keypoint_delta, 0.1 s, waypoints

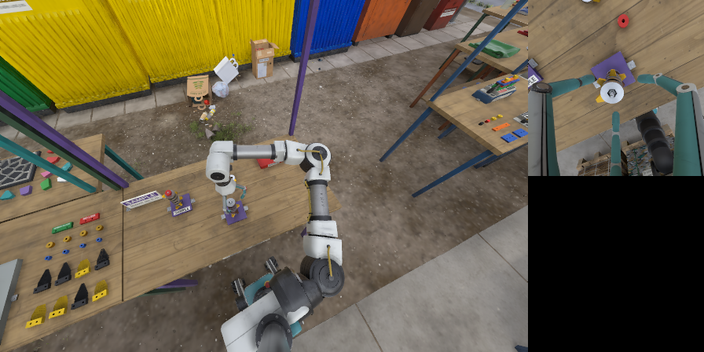R -157 792 336, 0 100 0, 80 0 -61, 87, tips 0 -50 200, 43 25 200, -43 25 200. Camera 953, 0 86 52, 100 0 0

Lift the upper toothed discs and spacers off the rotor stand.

R500534502496500500504500496t500500500i500500500m500500500
